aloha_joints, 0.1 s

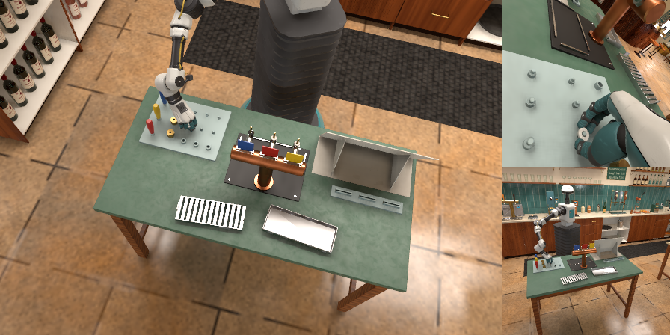R joints -24 70 71 124 -40 -76, 281 -588 15, 3 1 -100, 90 43 4, 14, tips 15 33 124, 24 62 125, 6 62 125, -10 40 64, -21 39 57. Torso joints 437. Base. Camera 1274 -680 1552, -42 17 -89, 27 96 6
[-0.427, 1.215, 1.239, 2.156, -0.694, -1.323, 0.15, 0.015, 0.033, 0.124, 0.024, 0.062, 0.125, 0.006, 0.062, 0.125, -0.010, 0.040, 0.064, -0.021, 0.039, 0.057, 0.437, 0.000, 0.000, 0.000]

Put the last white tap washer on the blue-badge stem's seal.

[-0.421, 1.212, 1.235, 2.151, -0.698, -1.322, 0.00, 0.016, 0.040, 0.122, 0.023, 0.056, 0.124, 0.006, 0.058, 0.124, -0.010, 0.040, 0.061, -0.020, 0.040, 0.055, 0.437, 0.000, 0.000, 0.000]
